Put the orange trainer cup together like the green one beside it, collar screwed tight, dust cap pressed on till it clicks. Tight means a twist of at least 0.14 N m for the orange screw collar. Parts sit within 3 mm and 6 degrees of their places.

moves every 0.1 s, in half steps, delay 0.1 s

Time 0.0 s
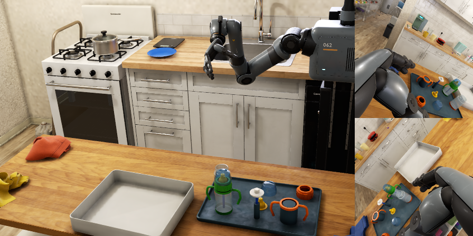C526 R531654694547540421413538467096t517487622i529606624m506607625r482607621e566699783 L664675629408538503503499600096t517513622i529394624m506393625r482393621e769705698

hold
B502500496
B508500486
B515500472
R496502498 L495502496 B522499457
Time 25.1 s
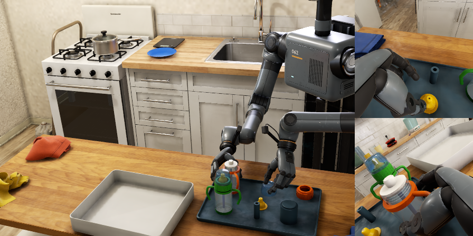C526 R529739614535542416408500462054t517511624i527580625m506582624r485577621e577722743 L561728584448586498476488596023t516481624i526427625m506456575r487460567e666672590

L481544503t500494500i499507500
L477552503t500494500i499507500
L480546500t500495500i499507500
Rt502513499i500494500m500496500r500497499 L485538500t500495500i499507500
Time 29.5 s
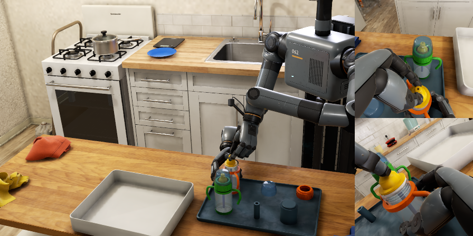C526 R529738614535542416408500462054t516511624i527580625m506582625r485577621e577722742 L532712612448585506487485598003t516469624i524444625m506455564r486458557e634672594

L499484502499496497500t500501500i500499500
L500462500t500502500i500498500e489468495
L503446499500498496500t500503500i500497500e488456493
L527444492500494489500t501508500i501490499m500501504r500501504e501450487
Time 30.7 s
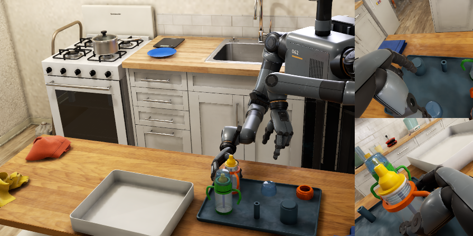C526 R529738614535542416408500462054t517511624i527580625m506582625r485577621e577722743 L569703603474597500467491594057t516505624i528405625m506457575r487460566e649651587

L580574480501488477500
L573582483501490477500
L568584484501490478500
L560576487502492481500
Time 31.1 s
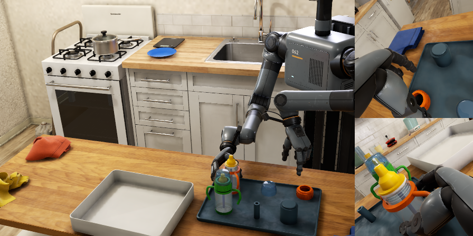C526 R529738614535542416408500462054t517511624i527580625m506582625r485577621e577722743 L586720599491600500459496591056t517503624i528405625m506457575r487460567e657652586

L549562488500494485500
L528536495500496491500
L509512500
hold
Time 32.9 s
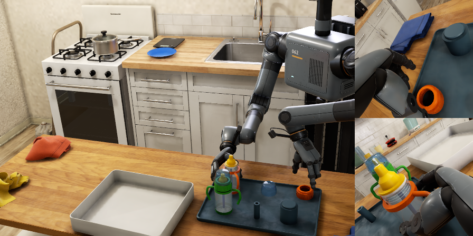C526 R529739614535542416408500462054t517511624i527580625m506582625r485577621e577722743 L595730597500600500455500589079t516510623i529396624m506431618r487460567e660656587

Lm500474502
Lm500489499
hold
Rt502521497i500489499m500494499 L500512500t500495502i499511502m500505500
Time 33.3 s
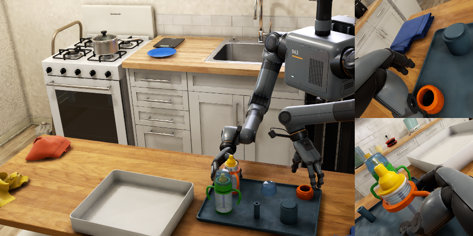C526 R529739614535542416408500462054t517511624i527580625m506582625r485577621e577722743 L595730597500600500455500589096t517513622i529393623m506394625r487460567e660656587

Rt503532494i499483498m500490498r500496499 L502536501t500489502i498516502m500511500
Rt503533493i499483497r500495499 L502552501t500489502i499515501m500511500
Rt503534493i499481497m500488498 L502552501t500489501i499511500m500510500
Ri499481497 L501546503i499511500m500511500
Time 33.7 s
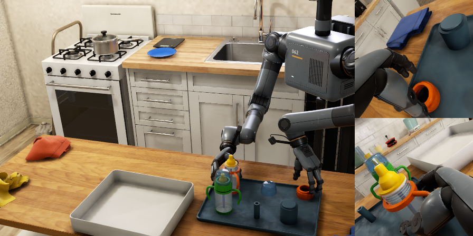C526 R529739614535542416408500462052t517512624i527580625m506581625r485577621e577722743 L595738597500600500455500589079t517503624i527410625m506405625r487460567e659659587

Ri499482497 L502538501i499511500m500511500
L500524500t499496498i499510499m500512499
L500510500t499493499i500505499m500511499
Lt500491500i500503500m500505500
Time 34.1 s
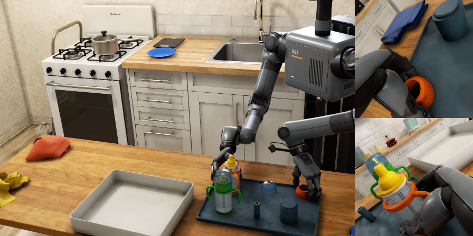C526 R529739614535542416408500462052t517511624i527579625m506581625r485576621e577722742 L595745598500600500455500589057t517495624i526423624m506420625r487460567e658663587

Lt500497500i500502500m500501500
Lt501485499i499509499m500506498r500500498
Lt502473497i499515497m500512496r500500497
Lt502469496i499516497m500514496r500500497
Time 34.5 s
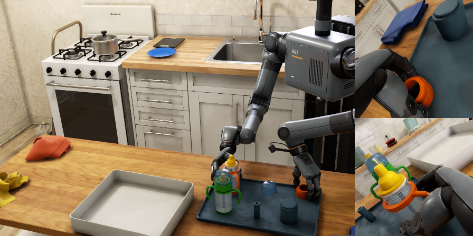C526 R529739614535542416408500462052t517511624i527579625m506581625r485576621e577722743 L595745598500600500455500589052t517492624i526424624m506423624r487460565e658663587

Lt503468494i498519496m500516496r500500497
Lt503468494m500516496r500500497
Lr500500497
Lt503467494r500500497
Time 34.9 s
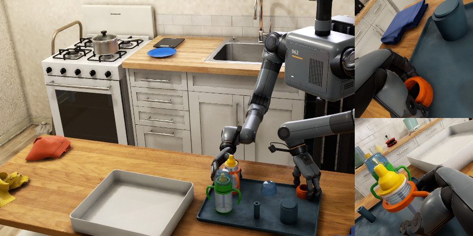C526 R529739614535542416408500462052t517511624i527579625m506581625r485576621e577722743 L595745598500600500455500589050t516491624i526425624m506424624r487460561e658663587

L498486499500498500500
L496462500500496500500r500499498
L483438504500490500500
L466424509500478500500e466478498
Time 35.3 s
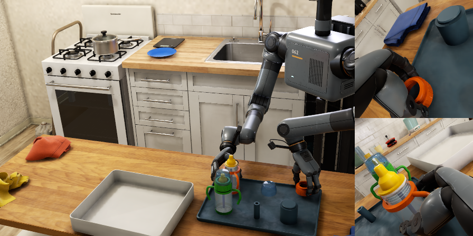C526 R529738614535542416408500462052t517511624i527579625m506581625r485576621e577722743 L594740598500600500453500588050t516491624i526425624m506424624r487459558e658662587

L448418515500472500500t504467494r500499498e439462500
L439414515501470498500e427448503
L437412514501468498500e424444509
Re500496500 L436412516500468500500e426440516
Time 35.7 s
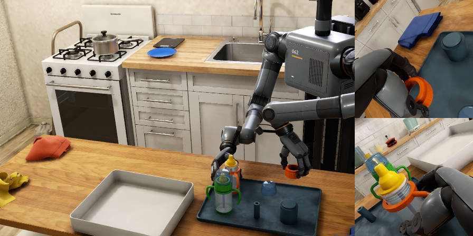C526 R529739614535542416408500462052t517511624i527579625m506581625r485576621e577722742 L583722600500600500436500576050t516491624i526425624m506424624r487458557e647654587

L429418517500466500500e422442523
L422430519500466500500e413446534
L410446522500466500500e408450545
L403462523500466500500e403458558
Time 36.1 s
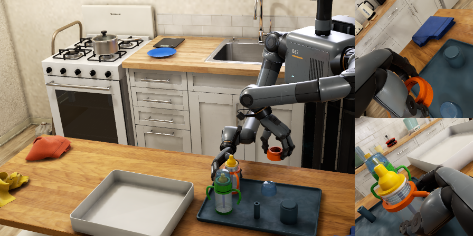C526 R529739614535542416408500462052t517511624i527579625m506581625r485576621e577722742 L568706604500600500418500558050t517491624i526425624m506424624r487458556e630642592

L396478525500468500500e402470571
L394490524499468502500e399488583
L399498522499470502500e406504590
L413502519499474502500e420520590
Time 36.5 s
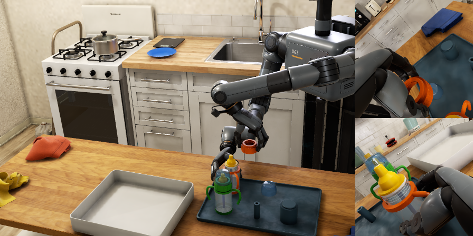C526 R529739614535542416408500462052t517511624i527579625m506581625r485576621e577722742 L545702610501600500407501536050t517491624i526425624m506424624r487458556e608636607

L426504516499476502500e431532594
L450522511499480502500e447546577
L473546506498486504500e469552546
L492546499501492503500
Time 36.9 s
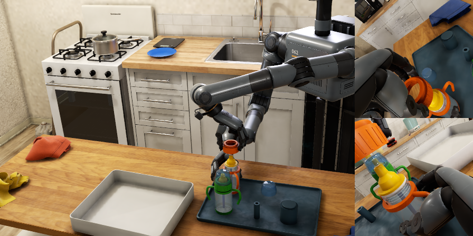C526 R529738614535542416408500462052t517511624i527579625m506581625r485576621e577722742 L532704613501600500402501520050t517491624i526425624m506424624r487458556e592642627

L499520497
hold
L502500501
hold
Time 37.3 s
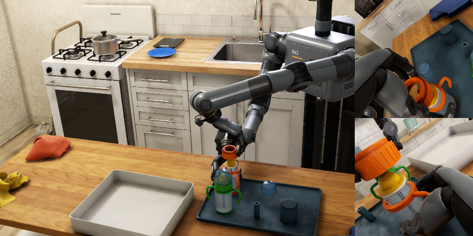C526 R529739614535542416408500462052t517511624i527579625m506581625r485576621e577723743 L531709613500600500402500517050t517491624i526425624m506424624r487458556e590647629

L502508494496500498500
L505518489494498498500
Rt504534492i499482497m500489497r500496500 L504526491494500498500
L502528496
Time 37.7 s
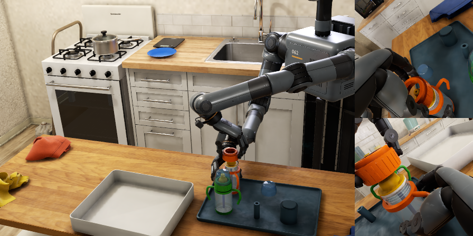C526 R529739614535542416408500462052t517511624i527579625m506581625r485576621e577723743 L532711612501600498401501517050t517491624i526425624m506424624r487458556e590648630

L501528498
L500526500
L502522501
L500516500
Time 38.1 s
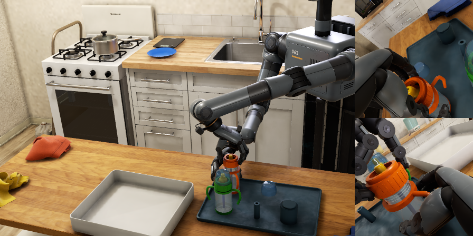C526 R529739614535542416408500462052t517512624i527580625m506581625r485576621e577723743 L532717611501600497402502517050t517491624i526425624m506424624r487458556e590653631

L500508500
hold
hold
L500502500500516500500
